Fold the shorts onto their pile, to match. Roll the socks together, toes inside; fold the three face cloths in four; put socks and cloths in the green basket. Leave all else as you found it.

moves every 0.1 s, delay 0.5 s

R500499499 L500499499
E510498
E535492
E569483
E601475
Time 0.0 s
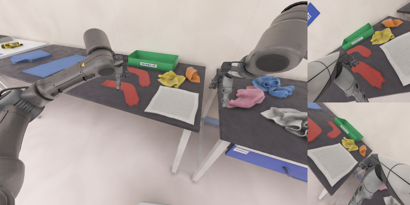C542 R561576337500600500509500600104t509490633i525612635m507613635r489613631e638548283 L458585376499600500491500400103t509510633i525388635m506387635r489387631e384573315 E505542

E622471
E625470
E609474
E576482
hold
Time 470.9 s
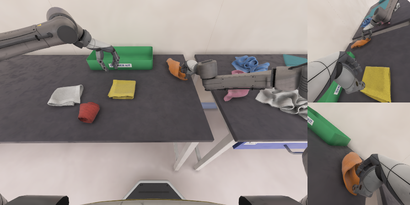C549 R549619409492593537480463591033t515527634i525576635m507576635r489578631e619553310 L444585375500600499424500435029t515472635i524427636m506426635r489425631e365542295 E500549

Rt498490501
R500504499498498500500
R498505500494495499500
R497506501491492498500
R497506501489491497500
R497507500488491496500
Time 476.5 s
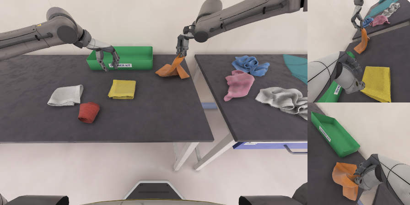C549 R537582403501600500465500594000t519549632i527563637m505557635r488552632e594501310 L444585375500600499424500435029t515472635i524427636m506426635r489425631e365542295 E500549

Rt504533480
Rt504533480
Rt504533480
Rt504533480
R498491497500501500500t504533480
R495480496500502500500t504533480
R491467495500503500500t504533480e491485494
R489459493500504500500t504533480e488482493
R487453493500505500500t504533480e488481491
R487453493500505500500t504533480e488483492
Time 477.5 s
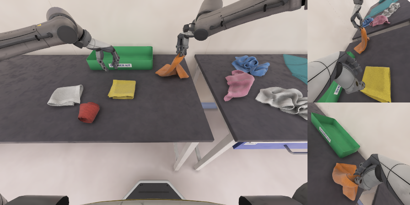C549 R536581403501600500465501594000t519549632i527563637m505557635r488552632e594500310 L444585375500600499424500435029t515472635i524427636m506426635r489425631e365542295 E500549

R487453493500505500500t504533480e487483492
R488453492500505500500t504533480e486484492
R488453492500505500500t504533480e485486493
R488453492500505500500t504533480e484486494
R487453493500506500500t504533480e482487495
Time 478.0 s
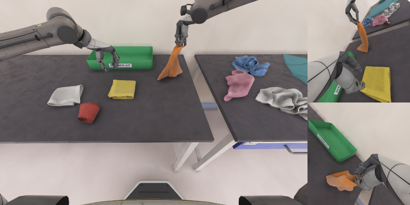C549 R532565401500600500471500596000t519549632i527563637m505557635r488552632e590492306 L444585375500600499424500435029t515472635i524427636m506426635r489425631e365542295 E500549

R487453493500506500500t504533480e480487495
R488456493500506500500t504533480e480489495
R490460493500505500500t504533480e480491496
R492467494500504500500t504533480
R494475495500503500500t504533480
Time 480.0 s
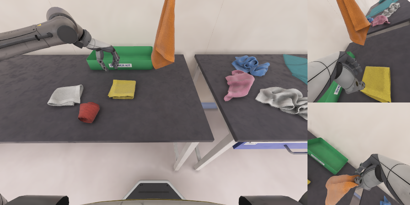C549 R518516394500600500491500600000t519549632i528563637m505557635r488552632e574476296 L444585375500600499424500435029t515472635i524427636m506426635r489425631e365542295 E500549

Rt504533480
Rt504533480
Rt504533480
Rt504533480
Rt504533480
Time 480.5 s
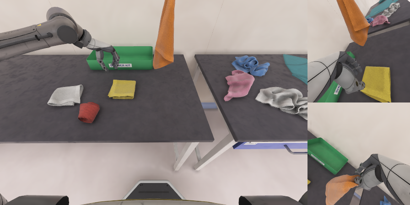C549 R518516394500600500491500600000t519549632i528563637m505557635r488552632e574476296 L444585375500600499424500435029t515472635i524427636m506426635r489425631e365542295 E500549

Rt504533480
Rt504533480
Rt504533480
Rt504533480
Rt504533480
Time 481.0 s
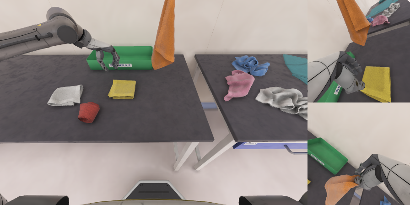C549 R518516394500600500491500600000t519549632i528563637m505557635r488552632e574476296 L444585375500600499424500435029t515472635i524427636m506426635r489425631e365542295 E500549

Rt504533480
Rt504533480
Rt504533480
Rt504533480
Rt504533480
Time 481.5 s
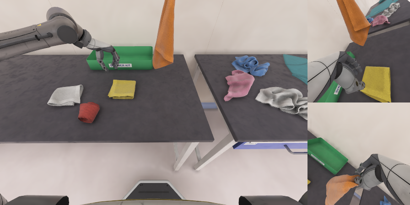C549 R518516394500600500491500600000t519549632i528563637m505557635r488552632e574476296 L444585375500600499424500435029t515472635i524427636m506426635r489425631e365542295 E500549

Rt504533480
Rt504533480
Rt504533480
Rt504533480
Rt504533480
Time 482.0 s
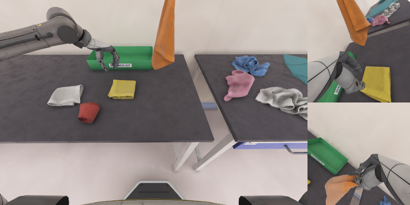C549 R518516394500600500491500600000t519549632i528563637m505557635r488552632e574476296 L444585375500600499424500435029t515472635i524427636m506426635r489425631e365542295 E500549

Rt504533480
Rt504533480
Rt504533480
Rt504533480
Rt504533480
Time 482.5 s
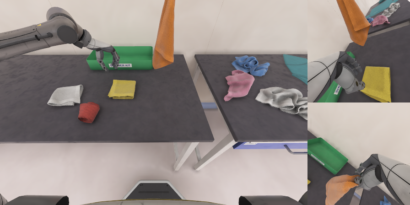C549 R518516394500600500491500600000t519549632i528563637m505557635r488552632e574476296 L444585375500600499424500435029t515472635i524427636m506426635r489425631e365542295 E500549

Rt504533480
Rt504533480
Rt504533480
Rt504533480
Rt504533480
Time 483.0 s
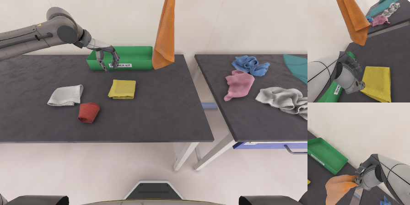C549 R518516394500600500491500600000t519549632i528563637m505557635r488552632e574476296 L444585375500600499424500435029t515472635i524427636m506426635r489425631e365542295 E500549

Rt504533480
Rt504533480
Rt504533480
Rt504533480
R502497499t504533480 L501497499
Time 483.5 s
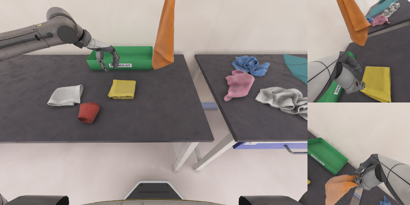C549 R518516394500600500491500600000t519549632i528563637m505557635r488552632e574476296 L444585375500600499424500435029t515472635i524427636m506426635r489425631e365542295 E500549

R502492499t504533480e497494502 L501491499e501494502
R501484498t504533480e498485502 L501483499e501485502
R501476497t504533480e498479503 L501476498e501479502
R502472498t504533480e497479503 L501472498e502477502
R502473499t504533480e497480504 L501473499e502478502
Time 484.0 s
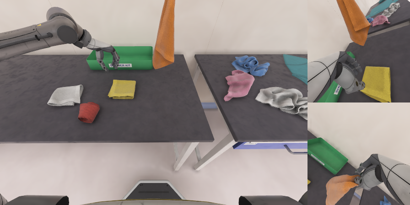C549 R518516394500600500491500600000t519549632i528563637m505557635r488552632e574476296 L444585375500600499424500435029t515472635i524427636m506426635r489425631e365542295 E500549

R501475499t504533480e497480504 L501475500e502478503
R501476499t504533480e498480503 L501476499e502479502
R501477498t504533480e498480503 L501477498e502479502
R501477498t504533480e498480503 L501477498e501479502
R501477498t504533480e498480503 L501477499e502479502
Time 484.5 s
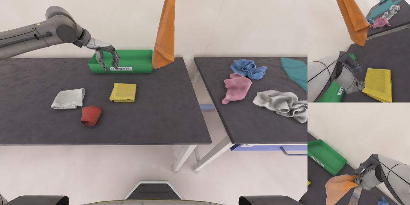C549 R518515394500600500491500600000t519549632i528563637m505557635r488552632e573474296 L444584375500600499424500435029t515472635i524427636m506426635r489425631e365541295 E500549

R501477499t504533480e498480504 L501476499e502479503
R501479499t504533480e499480504 L502479499e502480502
R502484498t504533480e500481503 L502484499e501482502
R502491498t504533480e499489503 L501491499
Rt504533480e498498503
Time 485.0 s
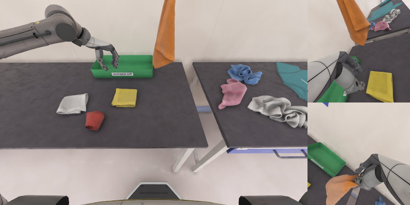C549 R518514394500600500491500600000t519549632i528563637m505557635r488552632e573475296 L444583375500600499424500435029t515472635i524427636m506426635r489425631e366541294 E500549

Rt504533480
Rt504533480
Rt504533480
Rt504533480
R502499498501499500500t504533480 L502498498500498499500
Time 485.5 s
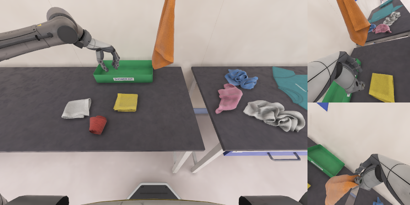C549 R518516394500600500491500600000t519549632i528563637m505557635r488552632e574476296 L444585375500600499424500436029t515472635i524427636m506426635r489425631e365542295 E500549

R502499499501497500500t504533480 L503499498498496496500
R502499499500494500500t504533480 L505499498495493493500
R502499499500491500500t504533480 L506499498493490490500
R502499499500490500500t504533480 L507500497492488488500
R503498499500490500500t504533480 L508500497492488488500
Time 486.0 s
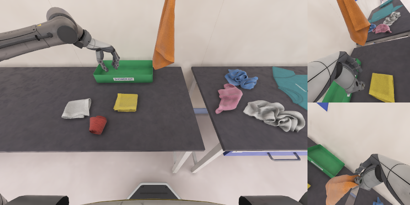C549 R518516394500600500491500600000t519549632i528563637m505557635r488552632e574475296 L444585375500600499424500435029t515472635i524427636m506426635r489425631e365542294 E500549

R502498499500490501500t504533480 L508500497492488488500
R502499499500490501500t504533480 L508500497492488488500
R503499499500489500500t504533480 L508500498492488488500
R503499500500489500500t504533480 L508501498491488488500
R502499500500490500500t504533480 L509501497491488488500
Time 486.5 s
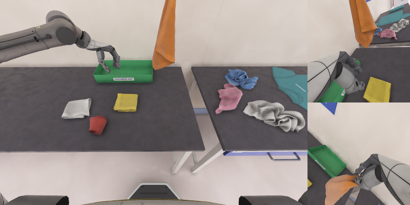C549 R518516394500600500479500598000t519549632i527563637m505557635r488552632e577477297 L447585374515599491434503425029t515472635i524427636m506426635r489425631e364544293 E500549

R502499500500490501500t504533480 L510501497492488488500
R502499499500490500500t504533480 L510502497494488487500
R502499499500490500500t504533480 L510502497496488486500
R502499499500491500500t504533480 L510503496497488486500
R503499500500491501500t504533480 L511504496498488486500
